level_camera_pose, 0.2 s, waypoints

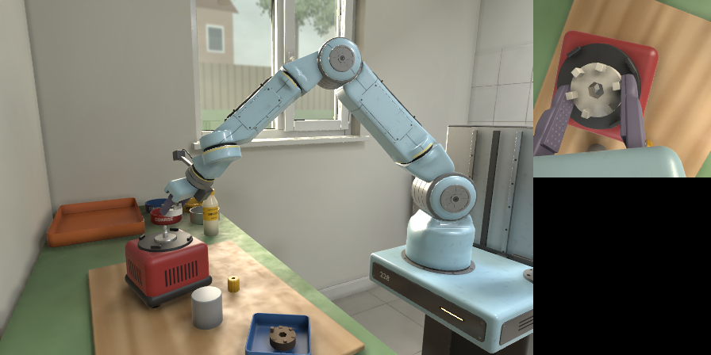R -220 213 789, -60 75 28, 43 0 90, 47. Base. Camera 1277, 0 18 98, 100 1 0
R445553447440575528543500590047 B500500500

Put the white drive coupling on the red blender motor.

R441556443438575524537500593038
